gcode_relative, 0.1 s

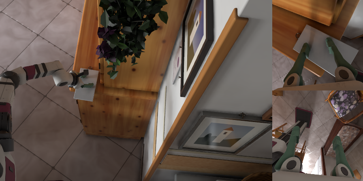R 269 -289 423, 0 0 -100, 0 -100 0, 100. L 374 582 26, 54 31 -78, 50 -86 0, 50. Camera 449 -231 1704, 10 41 -91, 99 -7 8

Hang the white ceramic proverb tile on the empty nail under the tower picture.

T2 G91 G1 X2.4 Y-2.2 Z12.2 A-0.6 B-2.1 C0.3 S50.2
